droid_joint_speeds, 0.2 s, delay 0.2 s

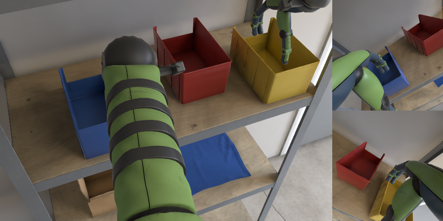R joints -29 2 8 100 -41 62 45, 511 -106 225, 0 0 -100, 100 0 0, 106, tips 15 -19 143, 23 101 144, 6 102 144. L joints 2 -20 13 113 -23 52 12, 441 281 205, 1 0 -100, -100 3 -1, 106, tips 15 20 143, 23 -101 144, 6 -102 144. Torso joints 492. Camera -53 392 761, 62 -24 -74, -36 -93 0

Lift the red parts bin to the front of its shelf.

[-0.03, 0.02, 0.02, 0.12, -0.25, -0.17, 0.24, 0.34, 0.000, 0.009, -0.002, 0.000, -0.037, 0.000, 0.000, -0.036, 0.000, -0.26, 0.20, -0.22, 0.00, 0.24, -0.43, -0.70, 0.35, 0.000, -0.015, -0.006, 0.000, 0.036, 0.000, 0.000, 0.037, 0.000, 0.000]
